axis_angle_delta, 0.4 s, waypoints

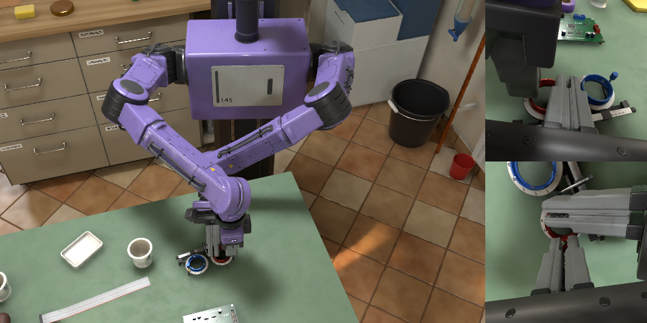R 569 -55 48, 1 0 -100, -100 -10 -1, 7. L 571 -98 38, 91 2 -41, 2 -100 1, 3. Base. Camera 1233 -44 1129, -66 2 -75, 3 100 0

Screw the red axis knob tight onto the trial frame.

right position: 0.0 0.0 0.0; rotation: -0.01 0.00 1.00 41.3; gripper: 1.8
left position: 0.0 0.0 -0.1; rotation: 0.19 0.89 0.42 0.1; gripper: 0.0
base: 0.0 0.0 0.0
